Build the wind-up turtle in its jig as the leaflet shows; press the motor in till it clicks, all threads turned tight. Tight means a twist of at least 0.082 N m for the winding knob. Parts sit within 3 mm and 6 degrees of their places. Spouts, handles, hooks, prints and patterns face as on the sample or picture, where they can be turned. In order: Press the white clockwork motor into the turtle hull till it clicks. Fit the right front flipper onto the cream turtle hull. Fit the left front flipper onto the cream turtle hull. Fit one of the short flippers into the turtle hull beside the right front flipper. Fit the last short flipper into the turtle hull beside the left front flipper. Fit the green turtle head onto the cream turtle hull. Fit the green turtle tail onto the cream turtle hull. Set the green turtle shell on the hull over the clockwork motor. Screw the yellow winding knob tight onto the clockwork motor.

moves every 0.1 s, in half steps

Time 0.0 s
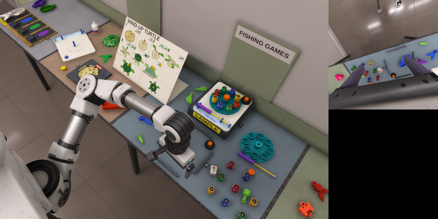C554 R510696337500600500433500574110e441662390

hold
R500496500
R500484500e500484500
R500470500e500468500
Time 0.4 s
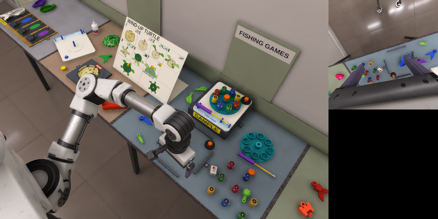C554 R510694337500600500433500574110e441661390

R500456500e500456500
R500446500e500452498
R500446500e500452498
R500454500e500456500
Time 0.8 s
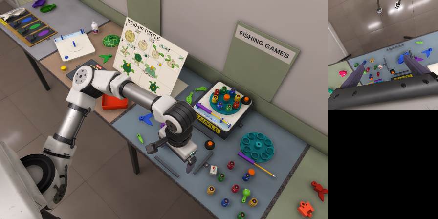C554 R510685337500600500433500574110e441651390

R500458500e500458500
R500460500e500458500
R500458500e500458500
R500458500e500458500
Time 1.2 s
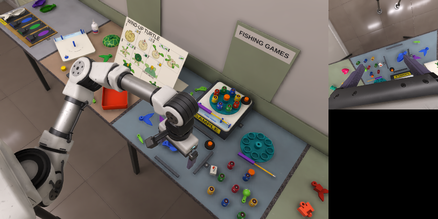C554 R510675337500600500433500574110e441642390

R500460500e500460500
R500462500e500460500
R500466500e500462502
R500476500e500468504
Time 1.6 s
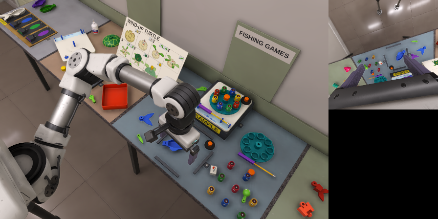C554 R510667337500600500433500574110e441634390

R500490500
hold
hold
hold
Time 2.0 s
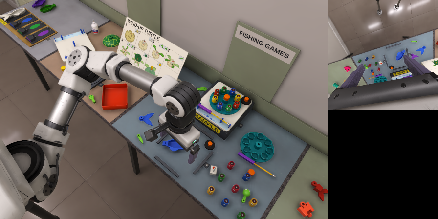C554 R510667337500600500433500574110e441632390

hold
R510504505500480500496
R521510511500458500488
R533516516500436500500
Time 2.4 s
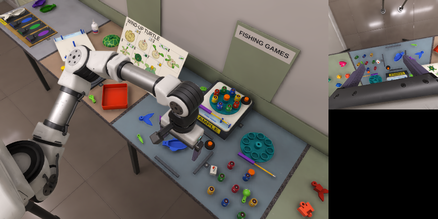C554 R513668339500600500420500560099e441631390

R543522519500418500484e520504493
R548524523500408500500e526508492
R550526523500406500492e525506490
R550524523502406498500e528512492
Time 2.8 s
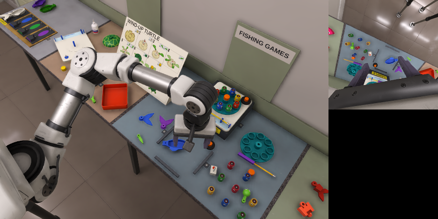C554 R522672343500600499400500508082e445631388

R549524521502406498493e530512492
R550526523500404498500e525504488
R550524525500404500492e529514490
R548524523500406500500e533520490
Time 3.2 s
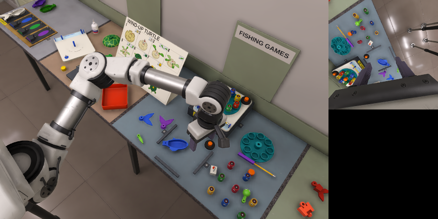C554 R533678348500600500423500437067e451634386

R547526521500406500492
R547526521502408498500
R545522521502414498497
R535516518502432498500
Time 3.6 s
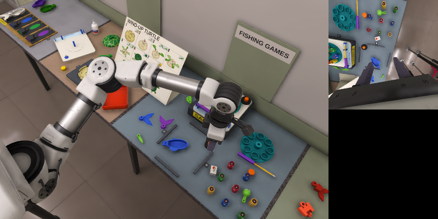C554 R543683352500600500475500403056e457635382

R523512511500452500500
R512506505500476500500
hold
hold
hold
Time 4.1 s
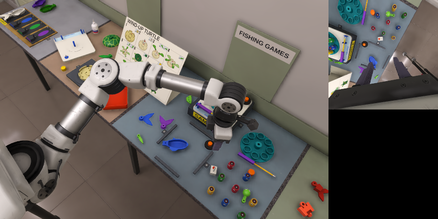C554 R545684353500600500490500400056e459635381

R499508516500492500500
R498520534500484500496
R498536562500472500500
R497550580500462500492
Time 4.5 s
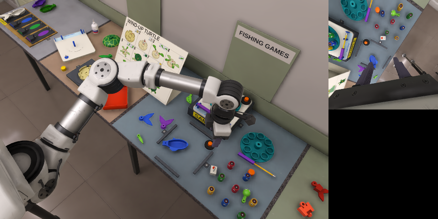C554 R545688359500600500501500400056e458637383

R498566594500450500500
R502580592500442498496
R509596574502430498500
R515610545502422500500
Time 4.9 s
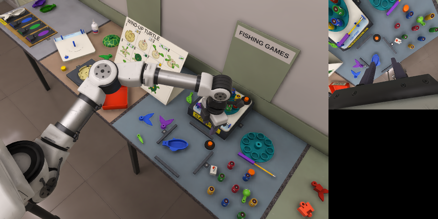C554 R545704377500600500541500409044e455644388

R522614501500420500500
R528612464500422498500
R530600432502432498500
R531588414502442500500
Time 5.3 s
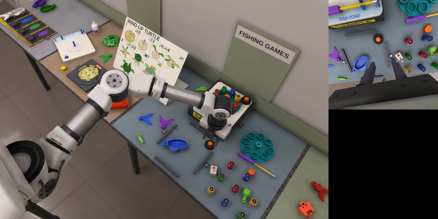C554 R551727373500600500582500443044e462653386

R527570412500452500500
R523558422500462500500
R517540445500472498500
R510528463500482498500
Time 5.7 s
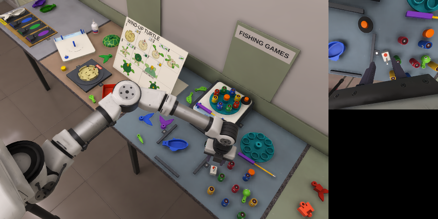C554 R555739357500600500595500469044e471658380

R505512482
R502504494500498500500
hold
hold
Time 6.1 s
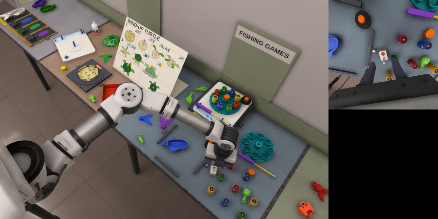C554 R556741355500600500596500472044e472659379

R500518500500500500497
R500536498500498500492
R500554498
R502560500
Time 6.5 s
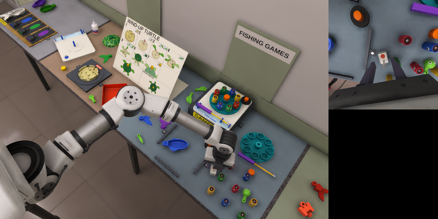C554 R556747354500600500596500473043e472662379

R502552500
R500534500
R500516500
hold
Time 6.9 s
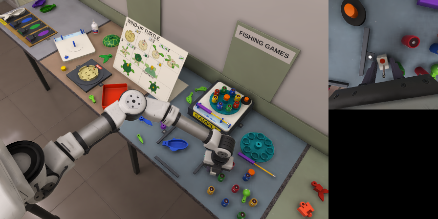C554 R556755354500600500596500473036e474667378

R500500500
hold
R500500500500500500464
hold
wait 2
